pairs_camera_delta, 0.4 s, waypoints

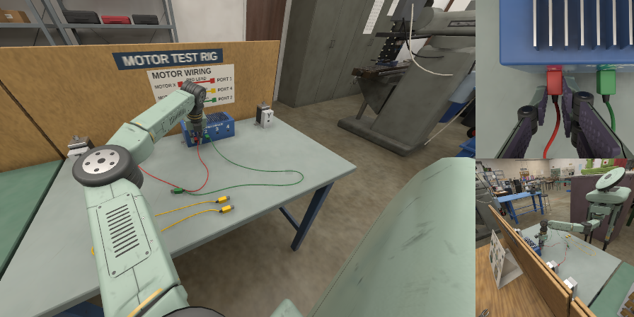R -198 -92 764, -17 55 81, 90 -24 36, 17. Base. Camera 1340, 0 -78 -62

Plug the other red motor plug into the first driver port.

position x=+1 y=+0 z=-1 rotation rx=-0.5 ry=-0.3 rz=+0.1 grip=+11 | base forward=-1 left=+0 turn_left=+0.0
